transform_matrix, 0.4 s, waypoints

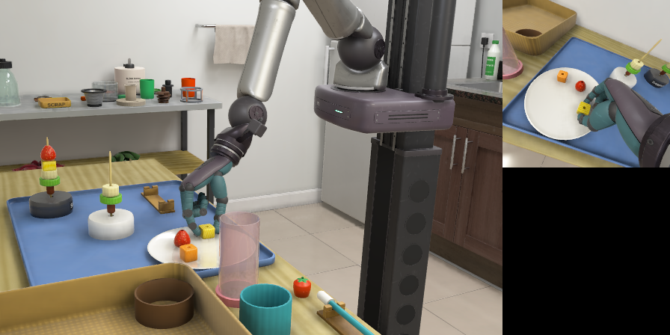R 553 346 25, -3 34 -94, 100 8 0, 10, tips 15 30 124, 15 66 125, 7 44 72, -10 40 64, -21 39 58. Camera 818 1317 420, -33 -91 -27, -94 33 3
matrix: -0.071 0.997 -0.028 0.553 0.938 0.076 0.339 0.346 0.340 -0.002 -0.940 0.025; gripper: 0.010; thumb: 0.015 0.030 0.124; index: 0.015 0.066 0.125; middle: 0.007 0.044 0.072; ring: -0.010 0.040 0.064; little: -0.021 0.039 0.058

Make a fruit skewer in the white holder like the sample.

matrix: -0.075 0.997 -0.030 0.566 0.937 0.081 0.339 0.335 0.340 -0.002 -0.940 0.077; gripper: 0.000; thumb: 0.015 0.035 0.123; index: 0.016 0.062 0.124; middle: 0.007 0.044 0.068; ring: -0.010 0.040 0.061; little: -0.021 0.040 0.055
